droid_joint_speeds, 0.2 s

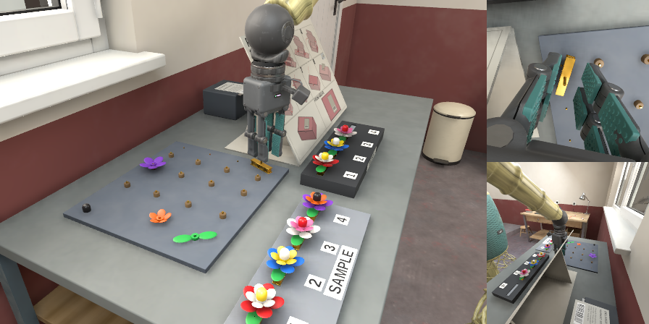R joints 135 33 38 116 -62 -56 -83, 656 -162 63, 0 1 -100, 64 77 1, 27. Torso joints 525. Base. Camera 594 529 404, 13 -87 -48, -99 -16 1

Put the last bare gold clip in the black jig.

[-0.05, -0.01, -0.04, 0.00, -0.05, 0.07, 0.01, 0.81, 0.000, 0.000, 0.000, 0.00]
